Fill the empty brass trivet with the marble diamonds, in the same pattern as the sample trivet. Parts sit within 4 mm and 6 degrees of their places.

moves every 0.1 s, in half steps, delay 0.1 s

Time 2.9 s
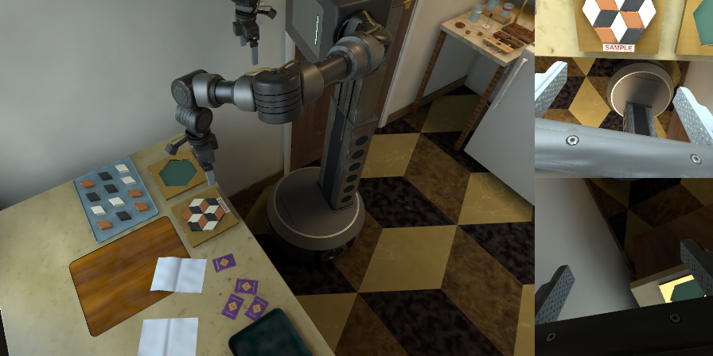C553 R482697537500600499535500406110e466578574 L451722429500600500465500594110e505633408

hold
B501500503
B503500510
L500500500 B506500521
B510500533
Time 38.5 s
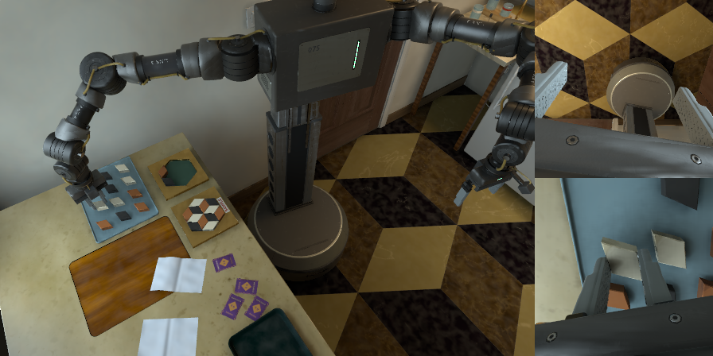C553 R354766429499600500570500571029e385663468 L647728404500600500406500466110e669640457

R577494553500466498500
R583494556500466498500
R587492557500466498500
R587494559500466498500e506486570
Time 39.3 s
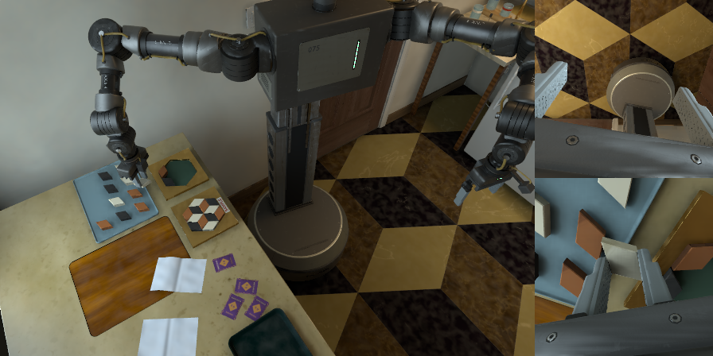C553 R388764451499600500529500596029e386655496 L647728404500600500406500466110e669639457

R579504554500466498500e510500542
R568506546500466498500e508504529
R551508536500470498500
R535508523500478500500
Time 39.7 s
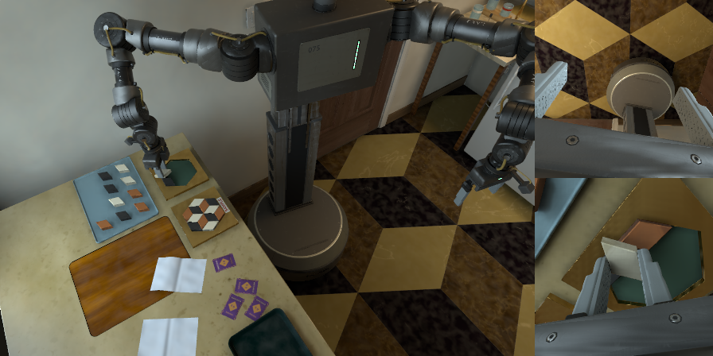C553 R403766461500600500504500600029e388654504 L647728404500600500406500466110e669640457

R518506513500488500500
hold
hold
hold
hold
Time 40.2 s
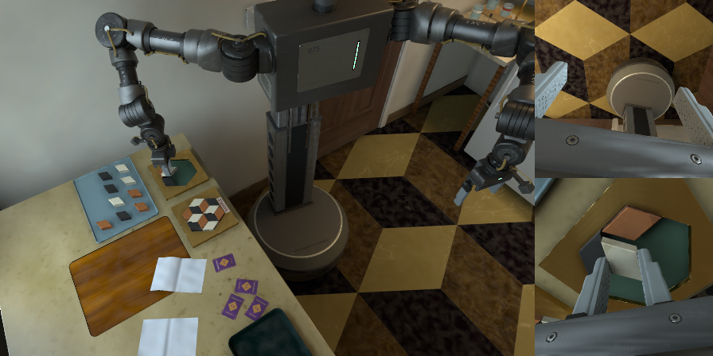C553 R407767464500600500497500600029e389655506 L647728404500600500406500466110e669640457

hold
R498500498
hold
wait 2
R502508502
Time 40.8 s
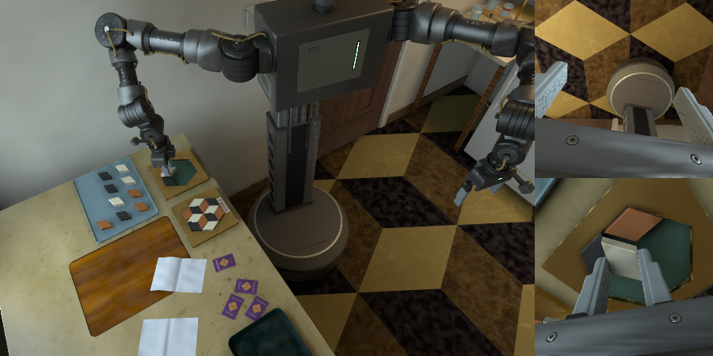C553 R406767463500600500497500600029e389655505 L647728404500600500406500466110e669640457

R502516502
R498518498
R496516497
R496512497
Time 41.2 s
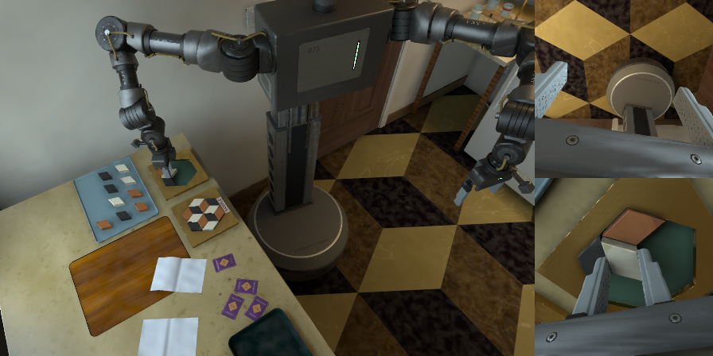C553 R406770463500600500497500600029e388658505 L647728404500600500406500466110e669640457

R496508497
R498504498
hold
hold
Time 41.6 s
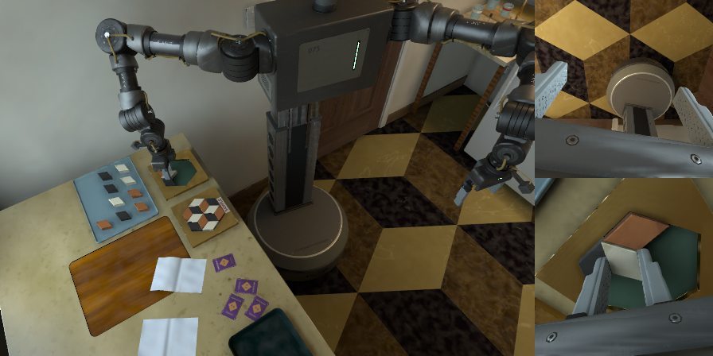C553 R406771463500600500497500600029e388658504 L647728404500600500406500466110e669640457

hold
R500500500500500500510
R500500500500500500506
hold
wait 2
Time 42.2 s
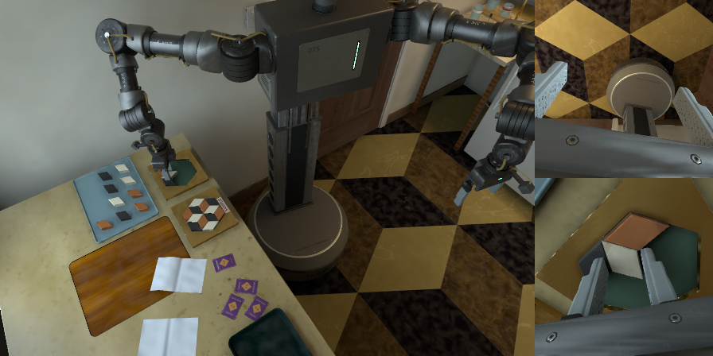C553 R406771463500600500497500600035e388658504 L647728404500600500406500466110e669640457

hold
R500496500500500500505
R500486500
R495480493500498500509
R484482482500496500500
R467488465500494500500e493496477
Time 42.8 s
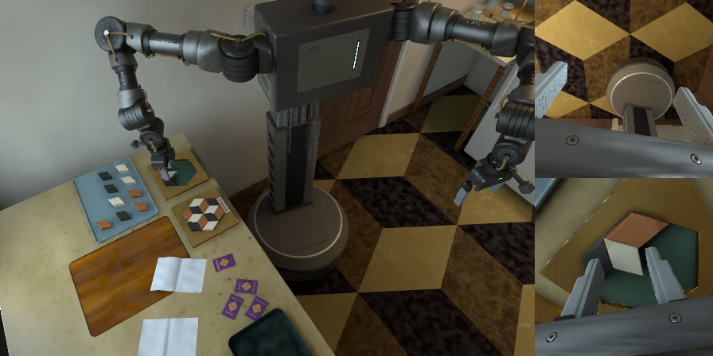C553 R405769462500600500497500600044e388656504 L647728404500600500406500466110e669640457

R451492447500492500500e491500464
R439494433500490500500e489500450
R434494424500490500500e488500440
R430496421500490500500e489504434
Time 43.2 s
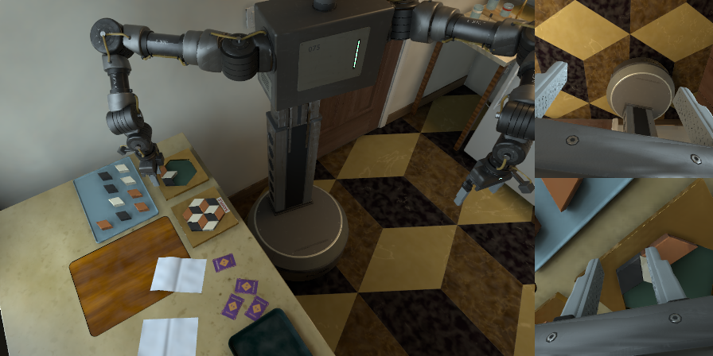C553 R396767453500600500491500600044e386656497 L647728404500600500406500466110e669639457

R431496419500490500500e492506432
R430498421500490502500e494508430
R430500423500490502500
R428500421500490500500
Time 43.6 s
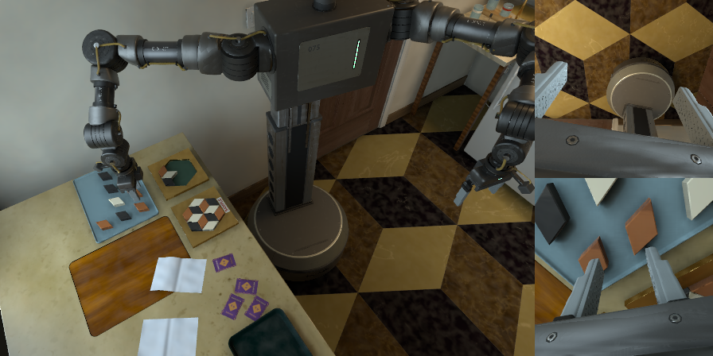C553 R382766436500600500484500599044e385657483 L647728404500600500406500466110e669640457

R428504421500492500500
R434506426500492502500
R439506433500490502500
R451506445498490502500
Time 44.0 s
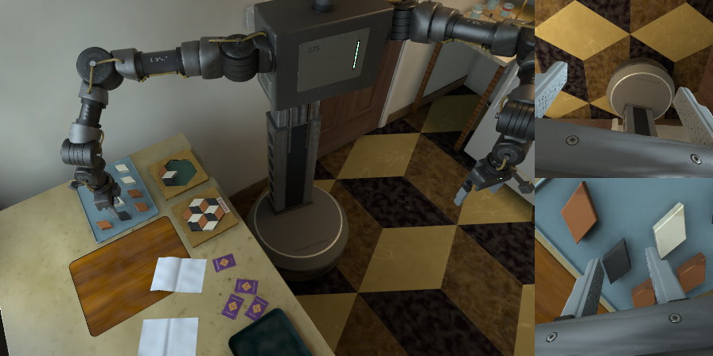C553 R367767421501600500478500597044e385658465 L647728404500600500406500466110e669640457

R465506461498494502500
R479506479500496502500
R491502491
hold
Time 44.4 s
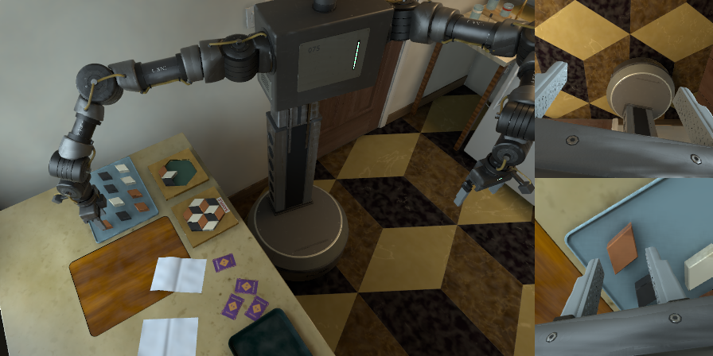C553 R359768412500600500472500596044e387661453 L647728404500600500406500466110e669640457

hold
R500500502
hold
R500508500
R500520500
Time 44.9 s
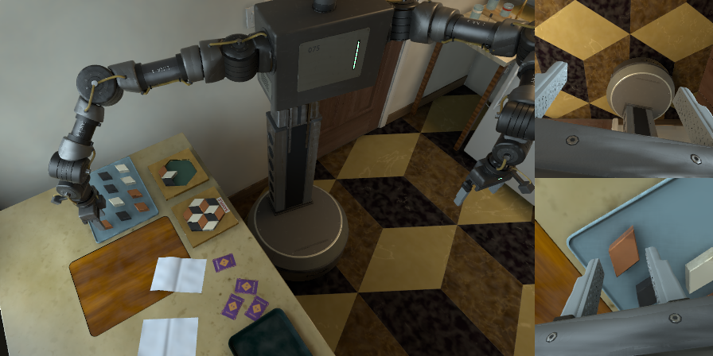C553 R359769412500600500472500596044e388661452 L647728404500600500406500466110e669640457

R500522500
R500516502500502500500
R500508500
hold
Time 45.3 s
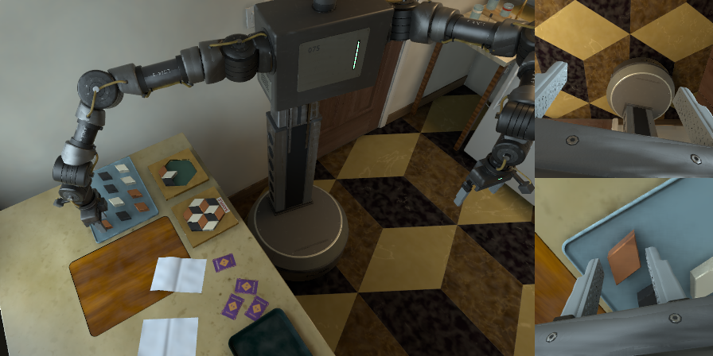C553 R359772412500600500473500596044e388662450 L647728404500600500406500466110e669640457

hold
hold
R500500502500500500474
hold
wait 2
